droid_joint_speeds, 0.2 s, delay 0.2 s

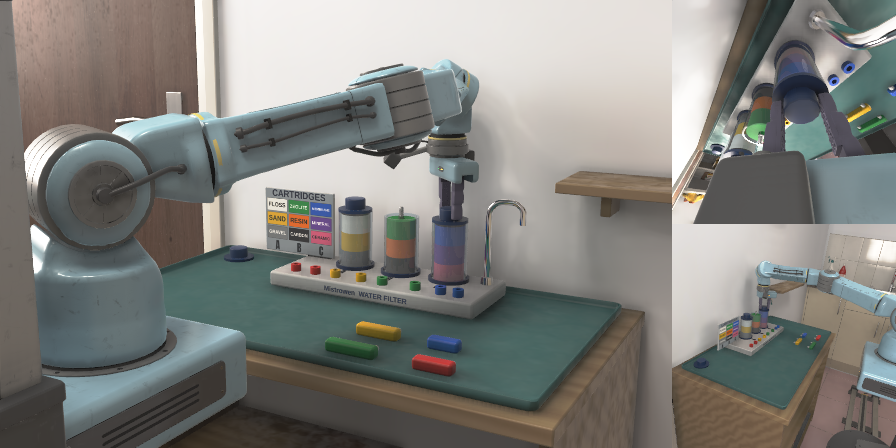R joints 28 81 79 46 137 -107 -87, 756 -96 156, 1 -1 -100, -67 -75 0, 35. Torso joints 540. Base. Camera -558 -664 445, 84 50 -22, 51 -86 0

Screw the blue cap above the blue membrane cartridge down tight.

[-0.03, -0.10, -0.38, -0.08, 0.26, 0.18, 1.58, 0.60, 0.000, 0.000, 0.000, 0.00]
